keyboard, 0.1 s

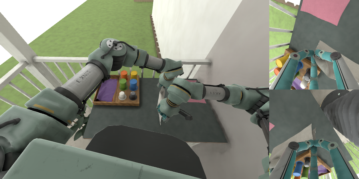R 159 526 234, -3 100 4, -94 -2 -34, 0, tips 0 -8 144, 5 2 143, -8 4 144. L 197 529 454, 8 93 36, 78 17 -61, 3, tips 0 12 145, 7 -4 145, -7 -4 145. Base. Head 12 52. Camera 707, 0 79 62, 100 0 0

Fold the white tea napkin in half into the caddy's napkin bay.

R> a5 r10 w8 L> a6 r10 w8 q1 x3
